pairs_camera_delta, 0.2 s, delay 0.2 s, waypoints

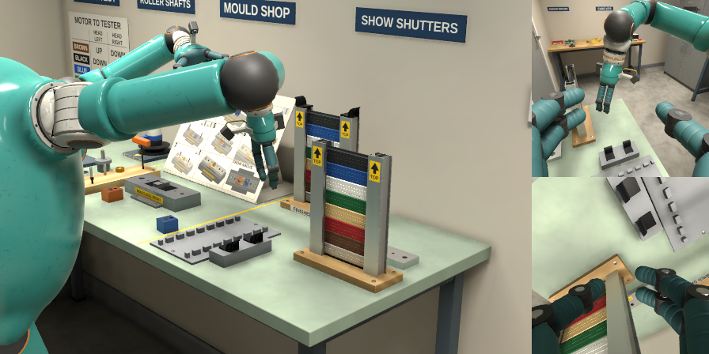R 9 0 1570, 16 89 42, -23 -39 89, 29, tips 0 -24 145, 12 22 146, -12 23 146. L -129 -234 1705, 39 46 -80, -92 17 -35, 70, tips 0 44 146, 12 -43 147, -12 -43 147. Base. Camera 652, 0 -96 -29

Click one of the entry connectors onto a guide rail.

R: position x=-28 y=+92 z=+86 rotation rx=-9.7 ry=-29.9 rz=-2.6 grip=+1 thumb thumb_x=+0 thumb_y=+1 thumb_z=+0 index index_x=+0 index_y=+0 index_z=+0 middle middle_x=+0 middle_y=+1 middle_z=+0 | L: position x=+0 y=+0 z=+0 rotation rx=-0.5 ry=+0.0 rz=+0.7 grip=+1 thumb thumb_x=+0 thumb_y=+1 thumb_z=+0 index index_x=+0 index_y=-1 index_z=+0 middle middle_x=+0 middle_y=-1 middle_z=+0 | base forward=+0 left=+0 turn_left=+0.0
